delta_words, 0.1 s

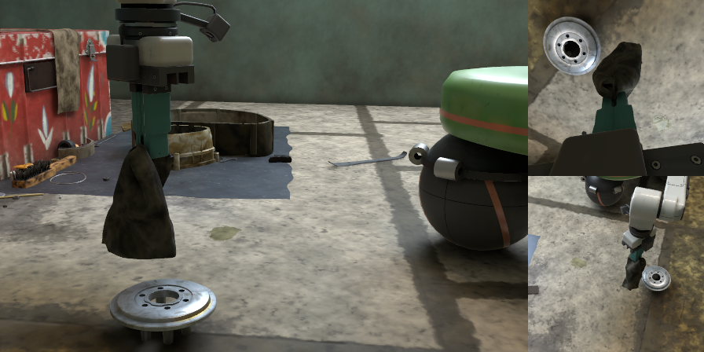R -126 142 684, 0 100 0, -74 0 67, 4. Camera 326, 0 25 97, 100 -1 0

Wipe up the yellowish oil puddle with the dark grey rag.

R right 1 away 2 tipaway 0 close 3
